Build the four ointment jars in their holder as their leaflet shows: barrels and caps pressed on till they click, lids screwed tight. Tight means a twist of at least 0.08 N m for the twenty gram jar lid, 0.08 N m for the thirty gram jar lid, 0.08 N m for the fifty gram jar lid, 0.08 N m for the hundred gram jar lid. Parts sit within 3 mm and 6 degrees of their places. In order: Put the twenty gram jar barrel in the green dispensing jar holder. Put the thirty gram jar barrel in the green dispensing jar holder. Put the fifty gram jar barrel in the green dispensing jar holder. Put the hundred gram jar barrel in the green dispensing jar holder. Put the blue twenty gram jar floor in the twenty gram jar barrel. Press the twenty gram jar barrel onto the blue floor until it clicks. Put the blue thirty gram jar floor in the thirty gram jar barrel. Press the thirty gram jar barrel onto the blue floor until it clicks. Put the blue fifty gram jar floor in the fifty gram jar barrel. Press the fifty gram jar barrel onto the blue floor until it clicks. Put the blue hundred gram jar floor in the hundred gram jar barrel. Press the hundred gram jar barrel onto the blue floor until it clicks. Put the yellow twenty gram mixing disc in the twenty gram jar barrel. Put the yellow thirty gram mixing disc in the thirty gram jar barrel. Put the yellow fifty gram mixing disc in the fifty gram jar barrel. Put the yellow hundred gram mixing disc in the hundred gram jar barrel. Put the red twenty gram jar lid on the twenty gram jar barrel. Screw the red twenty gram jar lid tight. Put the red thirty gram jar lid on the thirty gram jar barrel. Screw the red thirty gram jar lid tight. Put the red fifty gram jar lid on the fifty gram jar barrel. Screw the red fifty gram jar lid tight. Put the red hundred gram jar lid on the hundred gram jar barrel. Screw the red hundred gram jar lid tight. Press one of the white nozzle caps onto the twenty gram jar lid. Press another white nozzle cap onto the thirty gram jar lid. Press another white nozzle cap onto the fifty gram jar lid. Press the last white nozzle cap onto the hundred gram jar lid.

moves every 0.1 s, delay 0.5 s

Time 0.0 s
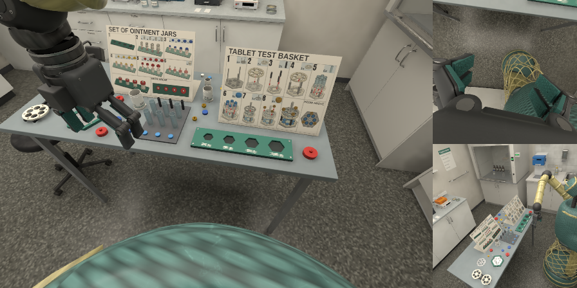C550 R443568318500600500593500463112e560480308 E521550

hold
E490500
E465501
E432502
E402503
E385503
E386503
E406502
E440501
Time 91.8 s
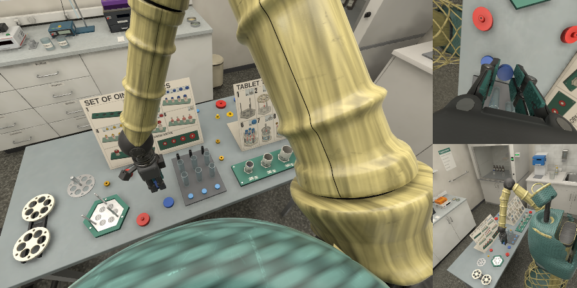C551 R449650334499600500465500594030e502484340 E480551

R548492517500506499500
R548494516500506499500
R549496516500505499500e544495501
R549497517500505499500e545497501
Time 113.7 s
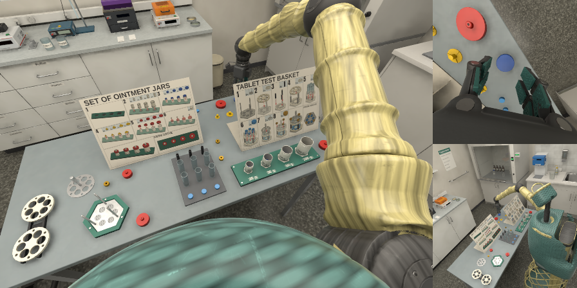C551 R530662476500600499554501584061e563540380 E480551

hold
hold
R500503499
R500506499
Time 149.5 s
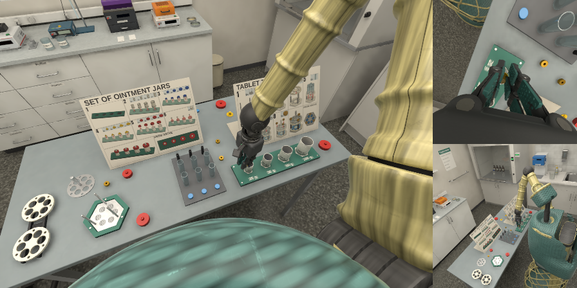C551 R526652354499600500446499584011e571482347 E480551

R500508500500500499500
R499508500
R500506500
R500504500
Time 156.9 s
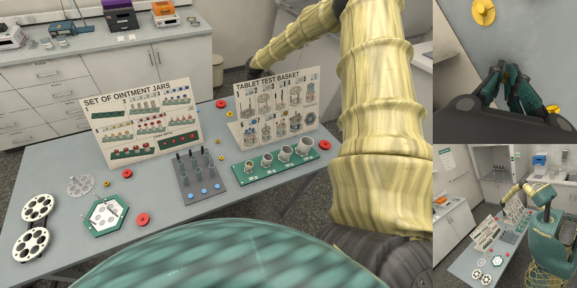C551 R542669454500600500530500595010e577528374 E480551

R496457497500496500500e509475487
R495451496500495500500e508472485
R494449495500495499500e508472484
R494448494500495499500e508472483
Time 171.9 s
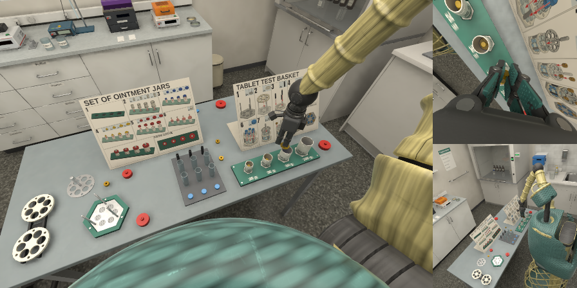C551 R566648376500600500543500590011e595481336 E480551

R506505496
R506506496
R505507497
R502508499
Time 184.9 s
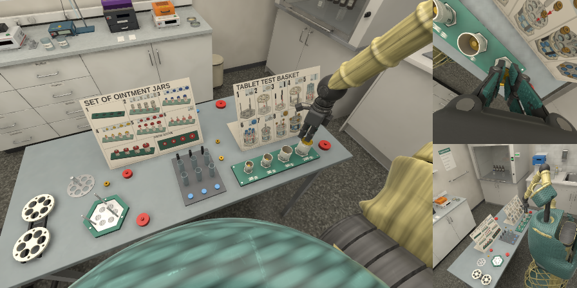C551 R592650384500600500567500574010e614487330 E480551

hold
R500499500500500500517
hold
hold
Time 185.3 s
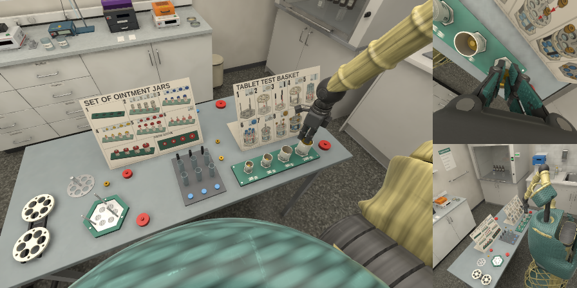C551 R592651384500600500567500574010e613488331 E480551

hold
hold
R499498499
R499497499
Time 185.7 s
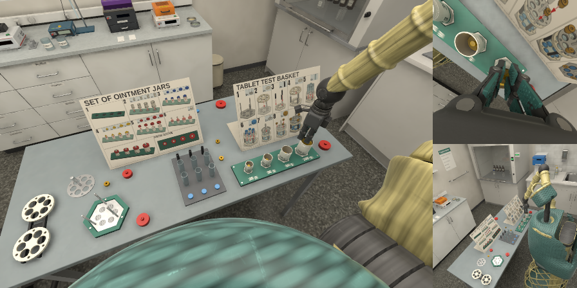C551 R592651384500600500567500574015e614488330 E480551

hold
hold
hold
R499498500
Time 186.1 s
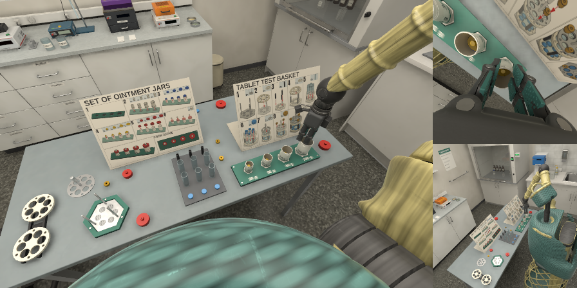C551 R592651384500600500567500574028e614488330 E480551

R499495500e502499496
R496492499e501496494
R493489497500501499500e497493494
R487487494e491489495
R479486492500501500500e486486496
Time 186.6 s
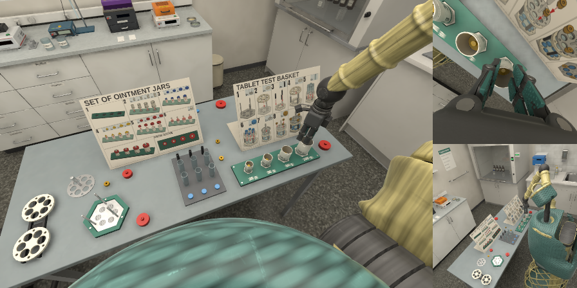C551 R592650384500600500567500574028e613487330 E480551

R470486489500502500500
R464488487500502500500
R457491486499503500500
R453493486499503501504
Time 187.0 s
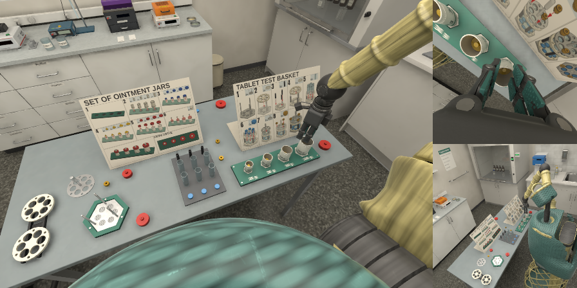C551 R590646383500600500568500574028e612484327 E480551

R450495486500503500500
R448497487500503500506e453489510
R447499488500503501500e456494511
R447501489500504501504e455495510
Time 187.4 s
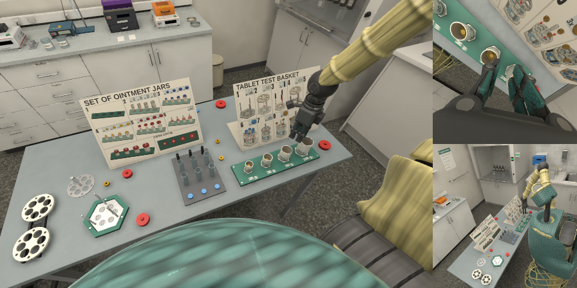C551 R576641379501600500570499572028e598476329 E480551

R447502490500504501500e453497509
R447502492500504501504
R446501492500504501500
R446501492500503501504
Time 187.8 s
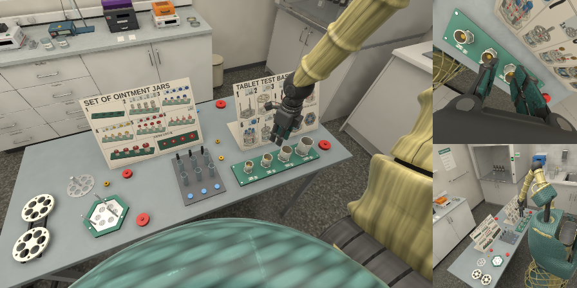C551 R551639372501600500574499568035e577471333 E480551

R447502492500503501500
R447503492499504501504
R446503493499504501500
R446502493500504501500
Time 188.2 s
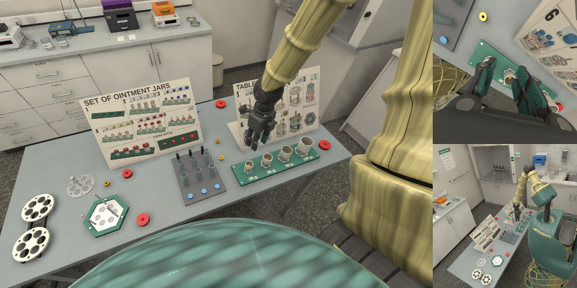C551 R530640369501600500577499564044e553470336 E480551

R446502492500504501500
R446502493500504501500e465506497
R447502494500504501500e466507496
R447503494500504501503e466508495
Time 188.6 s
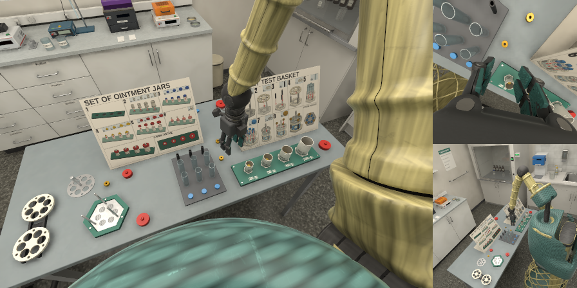C551 R507642365501600500581500559052e533471337 E480551

R446503494500504501500e467509495
R446503494500503501500e467510494
R446503494500503501500e467511494
R447504494500504501500e468512494
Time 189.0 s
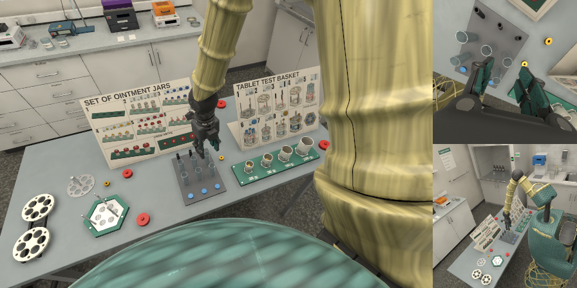C551 R483643362501600500584499554052e515473335 E480551

R447504495500504501500e468513494
R447505495501503501500e469515493
R447507495500503500500
R448509495500503500500
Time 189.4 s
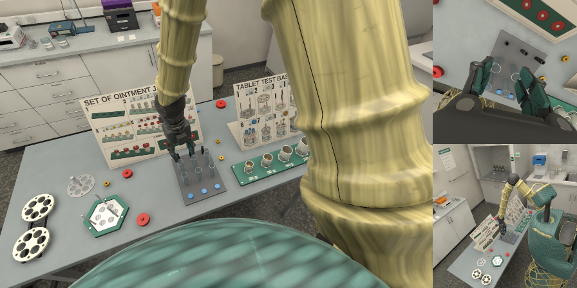C551 R460644359501600500587500550055e499478332 E480551

R449512496500503501500e475522503
R452515495500503501500e484527515
R459518496500502501500e488529519
R468520498501502501500e490529518
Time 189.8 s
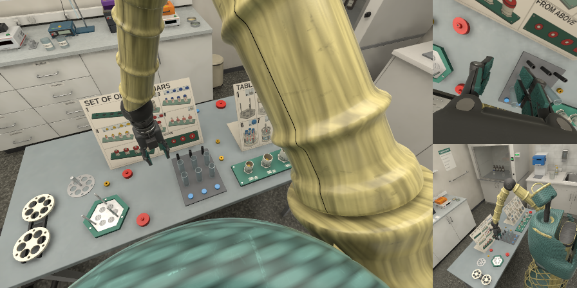C551 R433647356501600500590499544055e484484329 E480551

R478519498e494525516
R487516498500501501500e497520514
R494511500e500513511
R499507500e502508508
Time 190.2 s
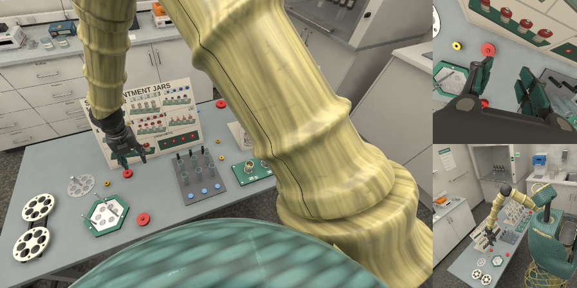C551 R414652355501600499591499540055e475496333 E480551

R500503500e502503504
Re501500501
hold
hold
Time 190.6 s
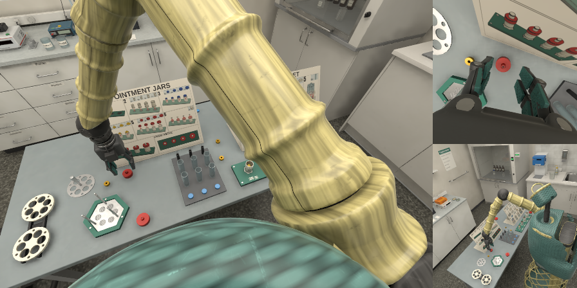C551 R405661354501600499592500538055e473505339 E480551

hold
hold
hold
R501500500
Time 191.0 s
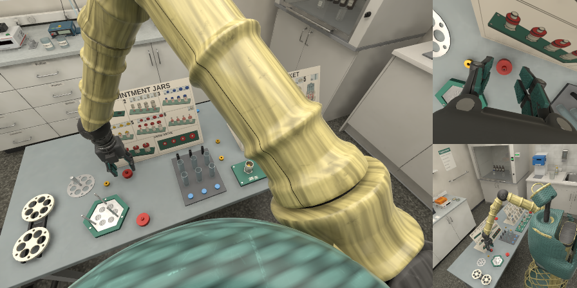C551 R405661354500600500592500538055e474506340 E480551

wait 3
R500505500e500505504
R499511499e500511508
R499517499e500516511
R500520499e500518512
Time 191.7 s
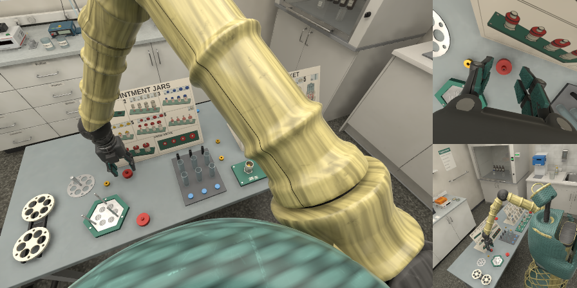C551 R405661354500600500592500539055e474506340 E480551

R500517499e501516511
R500511499e501511508
R500505499e501505504
Re500501501
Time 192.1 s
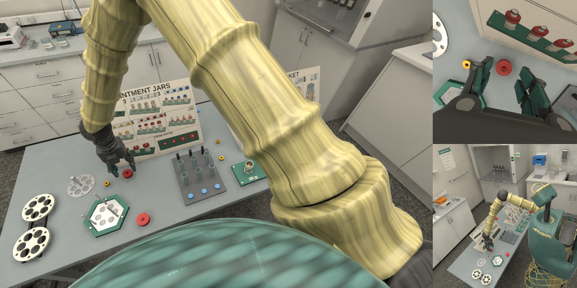C551 R405665354500600500592500539055e474510343 E480551

hold
R501500500500500500460
R501500500500500500460
R500500500500500500460
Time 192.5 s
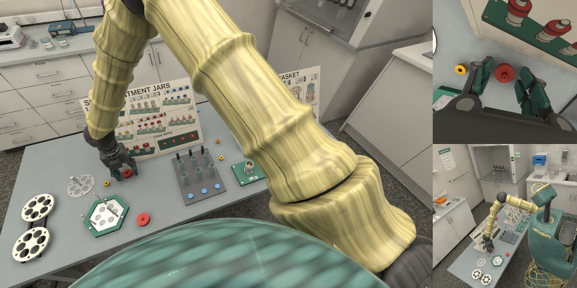C551 R405671353500600499592500539055e474515346 E480551

R500499500500500500463
hold
hold
R500500500
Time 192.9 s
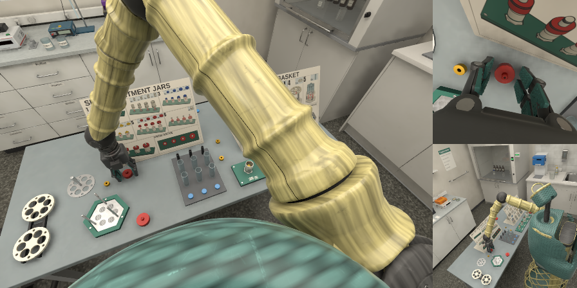C551 R405671353500600500592500538036e474515347 E480551

hold
hold
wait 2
R500497500
R501494500500499500500
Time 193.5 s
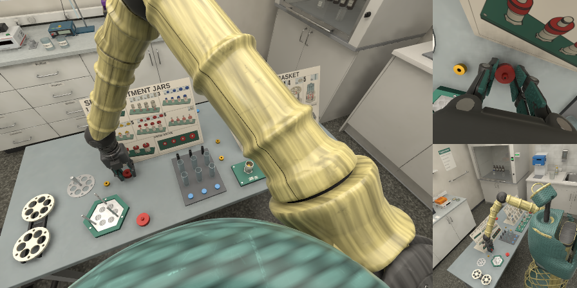C551 R405671354500600499592500538036e474515347 E480551

R503488500500497500500
R507483500500494500500
R515478499500490500500e520483504
R521475499500486500500e528480507
R528475500500483500500e533480509
R533478500500481499500e536481510
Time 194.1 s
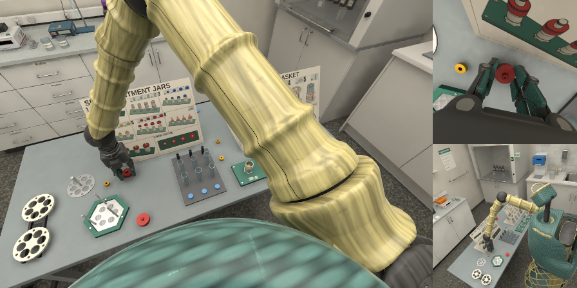C551 R406667354500600500591500542036e476513346 E480551

R535481499499480499500
R536484500499479500500
R536487500500479500500
R536489500500479499500
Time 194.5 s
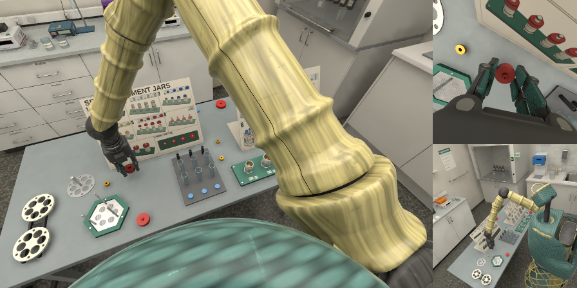C551 R415658354500600500581500558036e487504349 E480551

R536489499500479499500e538493510
R535491499499479499500
R535492500499479499500
R535493500500479500500
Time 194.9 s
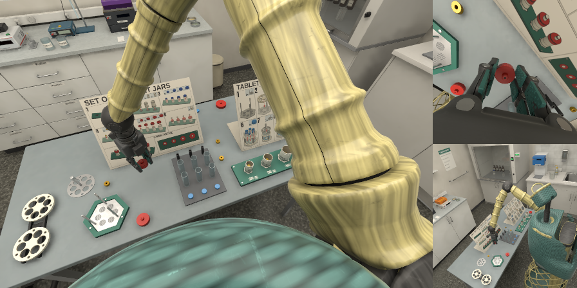C551 R430651353499600500559500581036e504497352 E480551

R533493499500479500500e537496506
R533493499500479499500e538499506
R534495500500479499500e538499505
R534496500500479500500e538500504
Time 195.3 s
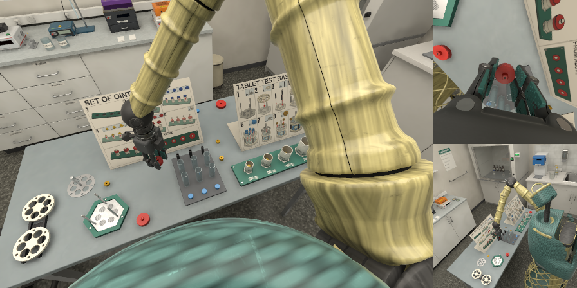C551 R448646353500600500526500597036e520494356 E480551

R533496500500479500500e538500503
R534496499500479499500e538501502
R534497499500479499500e538502500
R534498499500479500500e538502499
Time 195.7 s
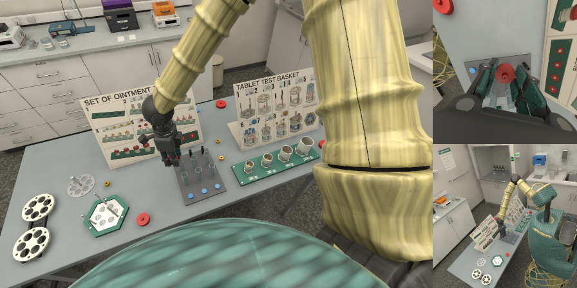C551 R463644353500600500493500600036e537493358 E480551

R534498499500479500500e539503498
R534498500500479499500e539503497
R535499500500480499500e540504495
R536499499500479499500e541504493
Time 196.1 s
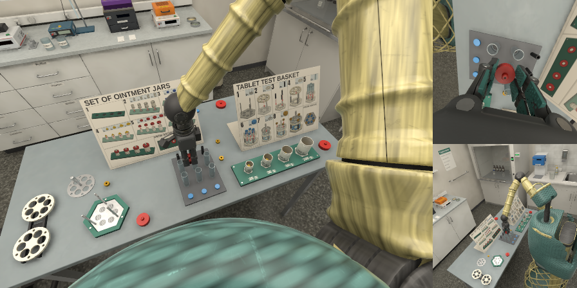C551 R478642353500600500461500592036e555493359 E480551

R537500499500479499500
R537500499500479500500
R537501499500479500500e543507488
R538503498500479499500e542509488
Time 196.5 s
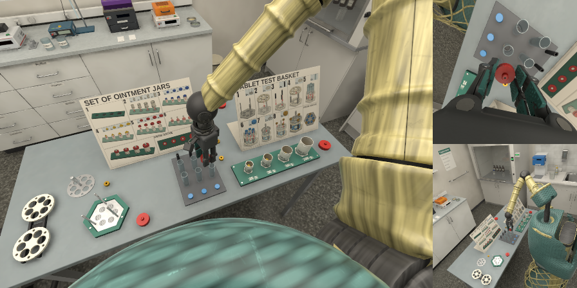C551 R494642353499600500434499575036e573495357 E480551

R538507499500480499500e539510487
R537510499500481499500e536510487
R533513498500482499500e529511491
R527515498500485499500
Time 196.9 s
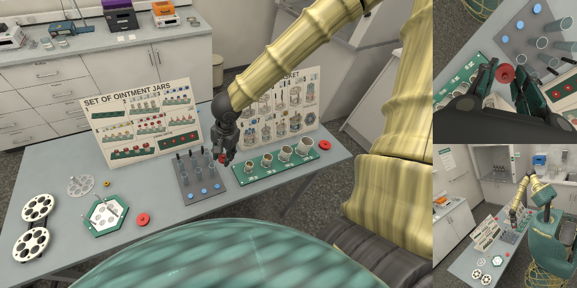C551 R511642352499600500413499550036e593497352 E480551

R518515498500489499500
R510513499500493500500
R505509499500496500500
R502505499
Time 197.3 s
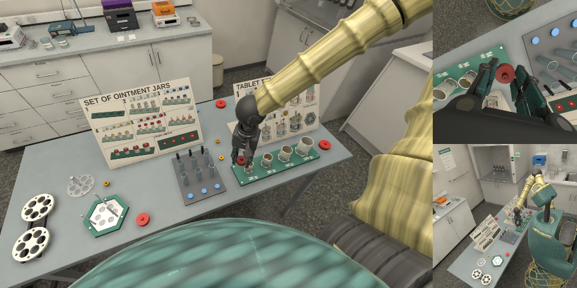C551 R525646352499600500403499526036e609502347 E480551

R500503500
hold
R499501500
hold
